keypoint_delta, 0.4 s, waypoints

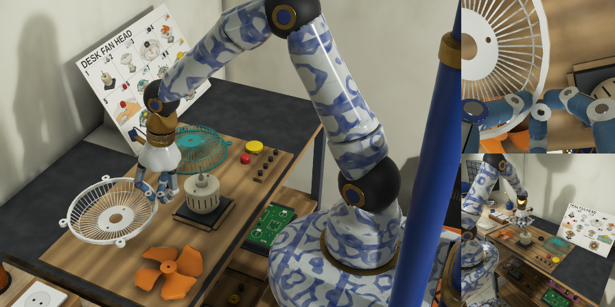R -195 844 948, -14 99 -4, 95 14 29, 13, tips 0 -14 146, 13 7 146, -13 8 145. Base. Camera 960, -2 61 79, 100 4 0

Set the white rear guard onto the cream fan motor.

R569406521496500497505501499t500524485i470483477m530483477
